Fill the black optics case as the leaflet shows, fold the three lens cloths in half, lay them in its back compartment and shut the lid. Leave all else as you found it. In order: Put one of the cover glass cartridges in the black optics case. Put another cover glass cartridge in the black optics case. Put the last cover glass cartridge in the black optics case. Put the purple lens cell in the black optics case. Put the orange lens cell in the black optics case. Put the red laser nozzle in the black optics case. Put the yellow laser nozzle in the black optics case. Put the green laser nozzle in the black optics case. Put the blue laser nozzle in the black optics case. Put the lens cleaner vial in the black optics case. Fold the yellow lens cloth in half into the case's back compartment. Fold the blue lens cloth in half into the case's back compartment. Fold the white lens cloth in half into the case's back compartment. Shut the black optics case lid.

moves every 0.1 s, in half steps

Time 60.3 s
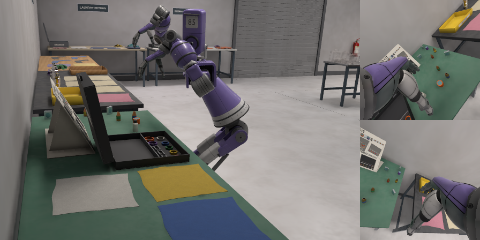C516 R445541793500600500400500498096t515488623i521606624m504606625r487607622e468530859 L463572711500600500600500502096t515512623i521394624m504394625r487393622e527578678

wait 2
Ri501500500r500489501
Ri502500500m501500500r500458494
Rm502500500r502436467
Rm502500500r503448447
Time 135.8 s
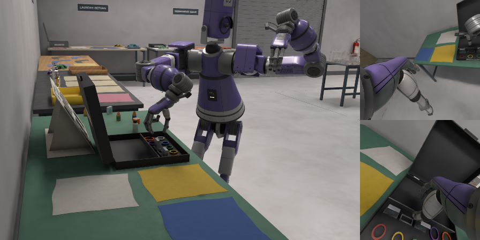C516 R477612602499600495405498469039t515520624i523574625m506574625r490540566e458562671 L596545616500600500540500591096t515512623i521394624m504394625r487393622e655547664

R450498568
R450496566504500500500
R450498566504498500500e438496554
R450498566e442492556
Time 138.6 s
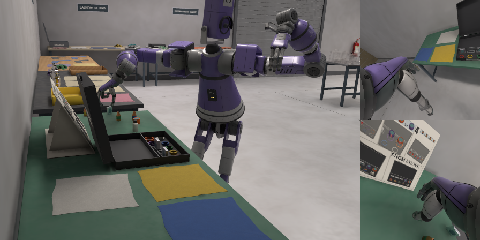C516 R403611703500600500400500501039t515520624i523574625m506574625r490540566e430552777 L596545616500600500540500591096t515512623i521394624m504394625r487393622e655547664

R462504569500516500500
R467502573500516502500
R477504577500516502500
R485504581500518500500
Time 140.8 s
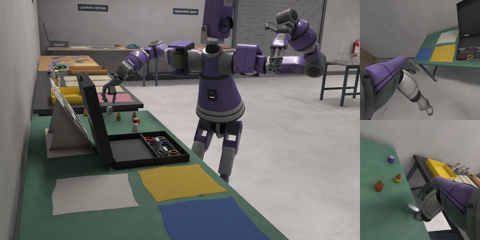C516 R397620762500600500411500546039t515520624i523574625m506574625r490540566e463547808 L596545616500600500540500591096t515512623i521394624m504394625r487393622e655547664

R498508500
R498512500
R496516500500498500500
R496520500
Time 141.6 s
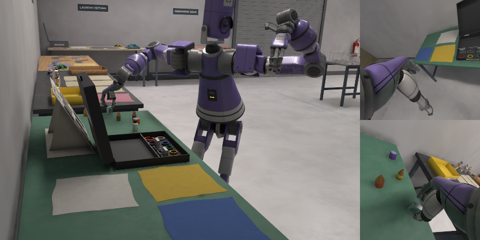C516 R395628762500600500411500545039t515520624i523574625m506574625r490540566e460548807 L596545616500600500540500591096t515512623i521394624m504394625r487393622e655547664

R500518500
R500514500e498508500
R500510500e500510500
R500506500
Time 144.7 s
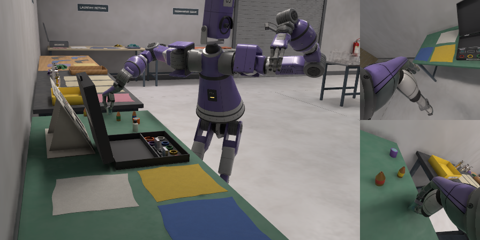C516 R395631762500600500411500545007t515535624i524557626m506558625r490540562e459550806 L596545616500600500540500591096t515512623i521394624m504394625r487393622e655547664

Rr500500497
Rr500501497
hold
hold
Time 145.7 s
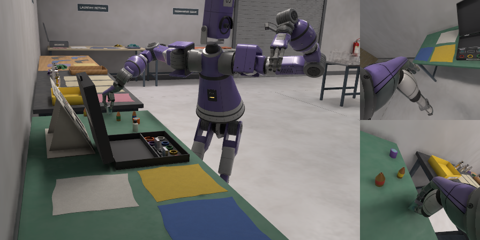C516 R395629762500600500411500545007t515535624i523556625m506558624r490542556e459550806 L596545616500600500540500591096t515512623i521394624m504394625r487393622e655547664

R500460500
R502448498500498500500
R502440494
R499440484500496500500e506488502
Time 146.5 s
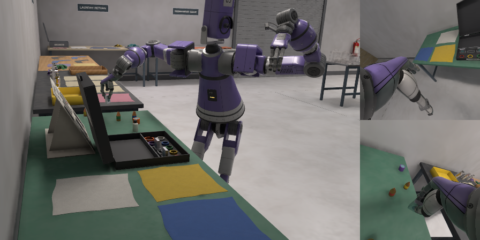C516 R396611750500600500407500536007t515535624i523556625m506558624r490542556e458546805 L596545616500600500540500591096t515512623i521394624m504394625r487393622e655547664

R501496418500482500500e449508468
R501496416500480500500e449510464
R503494416500480500500
R503496418500482500500
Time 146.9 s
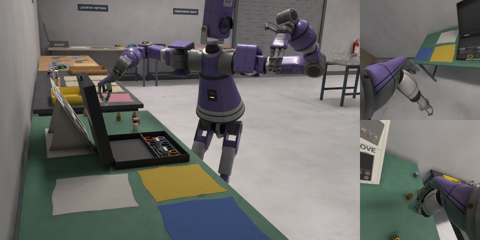C516 R396610732500600500402500522007t515535624i523556625m506558624r490542556e447547798 L596545616500600500540500591096t515512623i521394624m504394625r487393622e655547664

R503496418500482500500
R505496418500482500500
R511496422500482500500
R519496423498482500500
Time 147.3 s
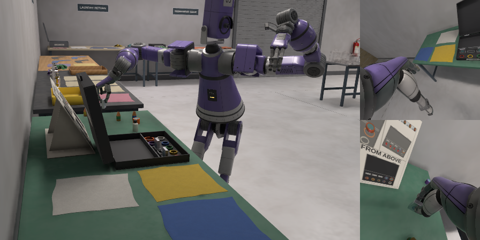C516 R398609715500600500400500509007t515535624i523556625m506558624r490542556e437549788 L596545616500600500540500591096t515512623i521394624m504394625r487393622e655547664

R529496427498484500500
R538496431500486500500
R544496432500486500500
R546498432500486500500
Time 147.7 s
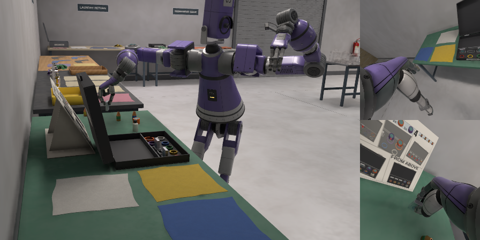C516 R406608700500600500400500498007t515535624i523556625m506558624r490542556e430551777 L596545616500600500540500591096t515512623i521394624m504394625r487393622e655547664

R550498432500484500500
R550498434500484500500
R550498434500486500500
R548496434500486500500
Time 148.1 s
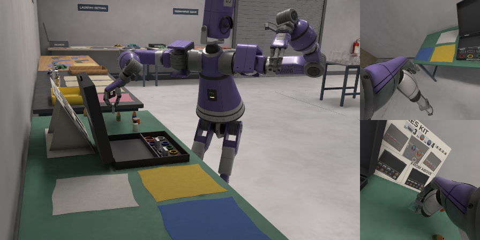C516 R417608685499600500401500487007t515535624i523556625m506558624r490542556e424554764 L596545616500600500540500591096t515512623i521394624m504394625r487393622e655547664

R550496432500486498500
R550498432500486498500e483508423
R550498432500486500500
R548496434500486500500
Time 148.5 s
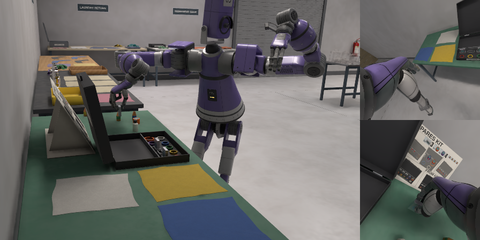C516 R427607671500600501403500477007t515535624i523556625m506558624r490542556e420556747 L596545616500600500540500591096t515512623i521394624m504394625r487393622e655547664

R548498434500486500500
R550496432498486500500
R550498432498488500500
R550498434500490500500e509502418
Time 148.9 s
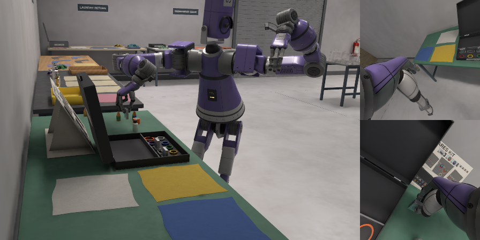C516 R438607657500600500405500468007t515535624i523556625m506558624r490542556e420559731 L596545616500600500540500591096t515512623i521394624m504394625r487393622e655547664

R550500434500492500500e515500415
R550500436
R552502436
R554502436
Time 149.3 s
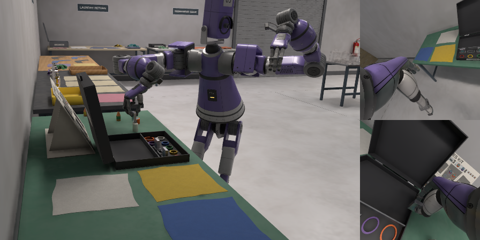C516 R449607643500600500406500466007t515535624i523556625m506558624r490542556e424560713 L596545616500600500540500591096t515512623i521394624m504394625r487393622e655547664

R554502436e535488419
R552504436e537478423
R552502436e541472426
R552502436500502500500e546480430
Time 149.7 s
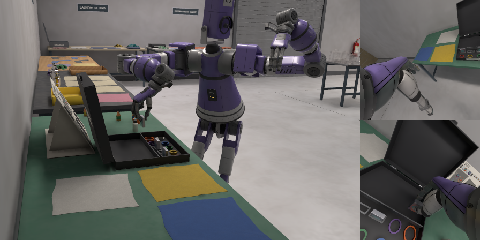C516 R460608629500600500406500466007t515535624i523556625m506558624r490542556e432557696 L596545616500600500540500591096t515512623i521394624m504394625r487393622e655547664

R550500436e550490434
R552504436e554500436
R552502438498502500500e554502442
R554502436e560504444
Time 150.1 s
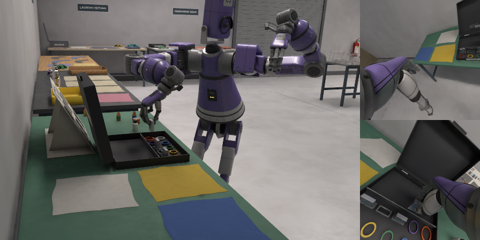C516 R471608616500600500405500468007t515535624i523556625m506558624r490542556e444555682 L596545616500600500540500591096t515512623i521394624m504394625r487393622e655547664

R552504436e564504446
R546510440
R536532453
R523550465
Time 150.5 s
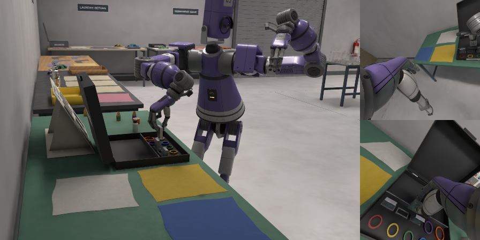C516 R480613604500600501405500468007t515535624i523556625m506558624r490542556e456557672 L596545616500600500540500591096t515512623i521394624m504394625r487393622e655547664

R511560482
R504556492
R500546498
R500532500
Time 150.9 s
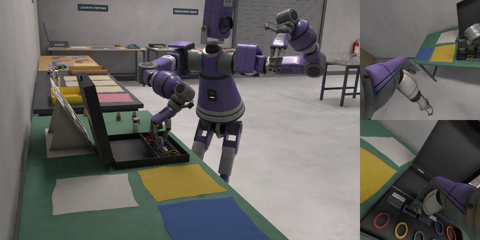C516 R481624602500600500405500468007t515535624i523556625m506558624r490542556e460564670 L596545616500600500540500591096t515512623i521394624m504394625r487393622e655547664

R500516500
R500504500
Re500492498
hold
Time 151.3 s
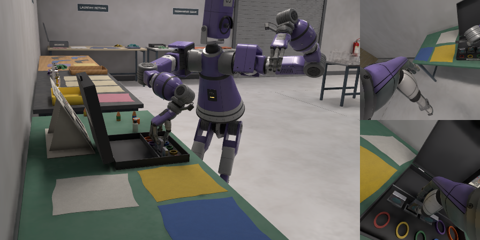C516 R481625602500600500405500468007t515535624i523556625m506558624r490542556e460565670 L596545616500600500540500591096t515512623i521394624m504394625r487393622e655547664

hold
hold
R500502500500502500500
R500504500500504500500
R500504500500504502500
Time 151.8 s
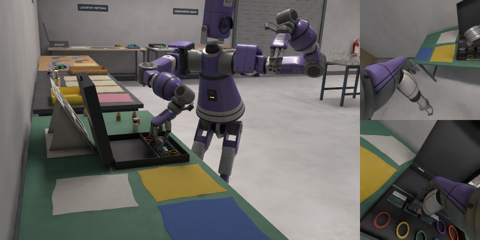C516 R481626602500600500405500469007t515535624i523556625m506558624r490542556e461565670 L596545616500600500540500591096t515512623i521394624m504394625r487393622e655547664

R500504500
R502506500498504502500
hold
R500502500
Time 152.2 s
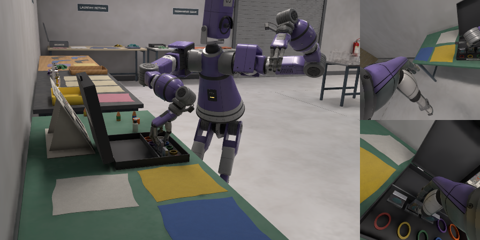C516 R481627602498600499404498471007t515535624i523556625m506558624r490542556e462566670 L596545616500600500540500591096t515512623i521394624m504394625r487393622e655547664

R500500500
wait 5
R502502500
R502506500
R500508500
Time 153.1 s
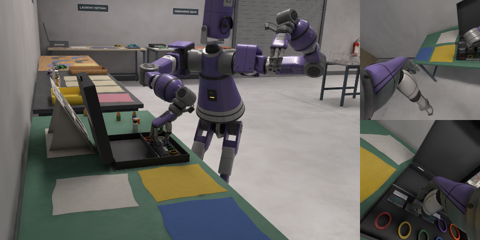C516 R481627602498600499404498471007t515535624i523556625m506558624r490542556e462566670 L596545616500600500540500591096t515512623i521394624m504394625r487393622e655547664

R500508500
R500508500
R500510500
R500510500
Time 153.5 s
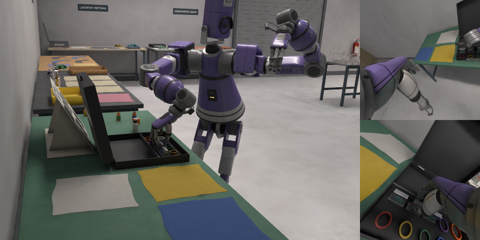C516 R481629602498600499404498471007t515535624i523556625m506558624r490542556e462567670 L596545616500600500540500591096t515512623i521394624m504394625r487393622e655547664

R500508500
hold
R500500500i499494498r500501499
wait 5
Rt501509497i499495498m500496498
Rt500503499i500499499m500499499
Rt500499500i500501500m500501500
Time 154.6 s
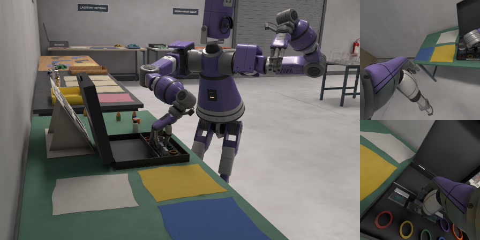C516 R481630602498600499404498471009t515534624i524557625m507558624r490543555e463567670 L596545616500600500540500591096t515512623i521394624m504394625r487393622e655547664

Rt500499500i500502500m500501500
Rt500498500i500502500m500502500
Rt500498500i500503500m500503500
Rt500494500i500507500m500506500r500499502
R500500502i500508500m500506500r500498506
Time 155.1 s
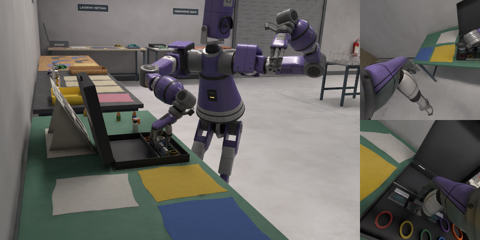C516 R481630602498600499404498471019t514529624i523563625m506563624r490543556e463567670 L596545616500600500540500591096t515512623i521394624m504394625r487393622e655547664

Rm500505501r500498508
Rr500498507
Rr500499505
hold
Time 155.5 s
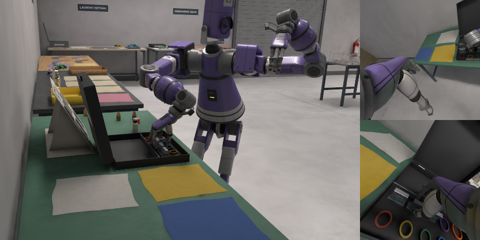C516 R481630602498600499404498471025t514527624i524567625m507567625r490540565e462567670 L596545616500600500540500591096t515512623i521394624m504394625r487393622e655547664

hold
Rr500500501
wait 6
R502488500t501496500i500503500m500504500
R502476500t501491500i500509500m500510500
R500460500t500486500i500514500m500514500
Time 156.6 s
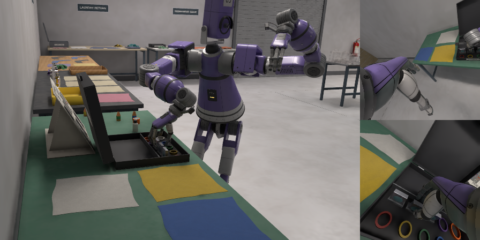C516 R482627602498600499404498471032t515523624i524570625m507571625r490540566e462566670 L596545616500600500540500591096t515512623i521394624m504394625r487393622e655547664

R498448502t500489500i500511500
R492442508
R483446519
R469460533e457474524
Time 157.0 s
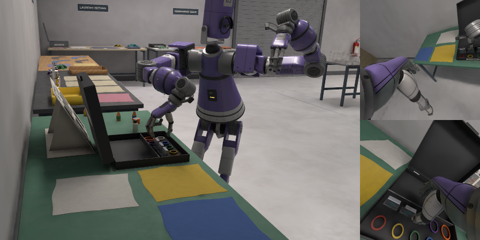C516 R480616604498600499404498471054t515513624i524581625m507581625r490540566e458561671 L596545616500600500540500591096t515512623i521394624m504394625r487393622e655547664

R460478547502498500500e445482534
R452488556e440490544
R446494562502498498500e436494552
R446496562
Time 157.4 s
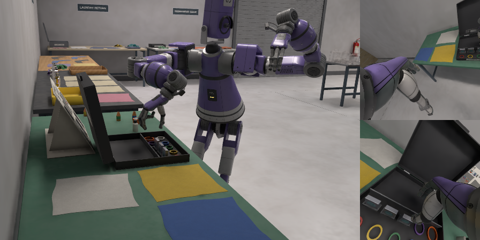C516 R470612616499600499405498470054t515512624i524581625m507581625r490540566e445558680 L596545616500600500540500591096t515512623i521394624m504394625r487393622e655547664

R446498562
R446494562500498500500
R446496562
R446496562502498500500e452490570
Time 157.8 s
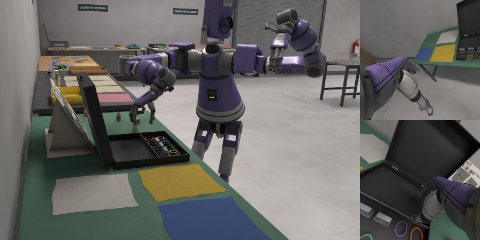C516 R458611629499600499405498469054t515512624i524581625m507581625r490540566e433558694 L596545616500600500540500591096t515512623i521394624m504394625r487393622e655547664

R446496562e457488572
R446494562502498498500e461490575
R446496564e463494581
R446496562502498500500e471494579
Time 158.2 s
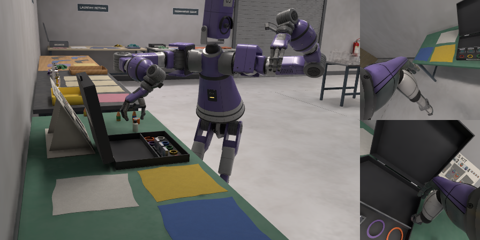C516 R447610642500600499406500467054t515512624i524581625m507581625r490540566e425556710 L596545616500600500540500591096t515512623i521394624m504394625r487393622e655547664

R446496562
R448496560500498500500
R444496562
R442498562
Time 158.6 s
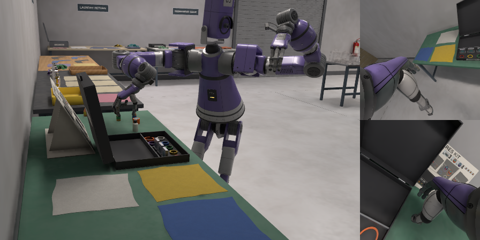C516 R435609655500600500406499466054t515512624i524581625m507581625r490540566e420555729 L596545616500600500540500591096t515512623i521394624m504394625r487393622e655547664

R442500562502502498500
R444500558502504500500
R442500558500504500500
R442502558500506500500
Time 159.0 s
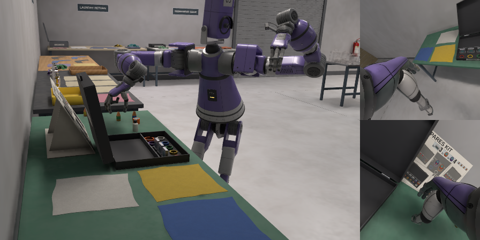C516 R423610668500600500405500468054t515512624i524581625m507581625r490540566e420555747 L596545616500600500540500591096t515512623i521394624m504394625r487393622e655547664

R442502558500506500500
R442502556500506500500
R440502558500506500500
R440502558
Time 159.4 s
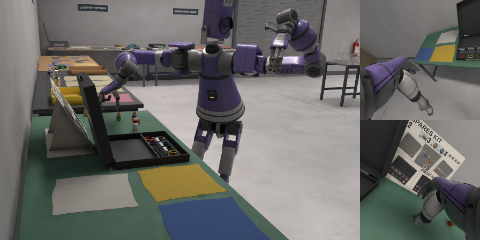C516 R411610681500600500404500472054t515512624i524581625m507581625r490540566e423555763 L596545616500600500540500591096t515512623i521394624m504394625r487393622e655547664

R440502558500504500500
R442502558500506500500
R442502558500506502500e524502551
R442502556500506502500e522506545
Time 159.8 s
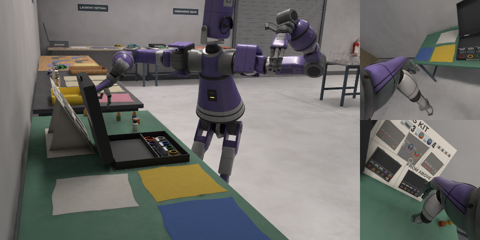C516 R398610693500600500403500475054t515512624i524581625m507581625r490540566e428554775 L596545616500600500540500591096t515512623i521394624m504394625r487393622e655547664

R442502558500506500500
R442500556500506500500
R442504558500506500500
R440502558
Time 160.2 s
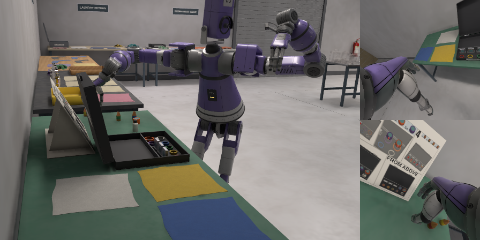C516 R385611706500600500402500480054t515512624i524581625m507581625r490540566e433554783 L596545616500600500540500591096t515512623i521394624m504394625r487393622e655547664

R442502556500504500500
R440502556500506502500e513504518
R442502556500506502500e510506514
R440506552500506502500e506504508
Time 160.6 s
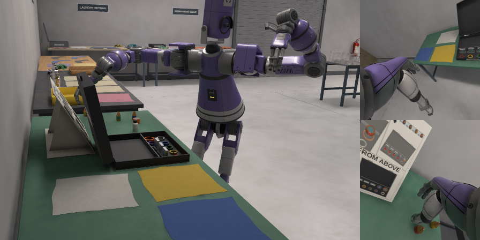C516 R373611717500600500401500483054t515512624i524581625m507581625r490540566e436554786 L596545616500600500540500591096t515512623i521394624m504394625r487393622e655547664

R436510550500504500500
R435514542500502500500
R433518538
R431522532500502502500
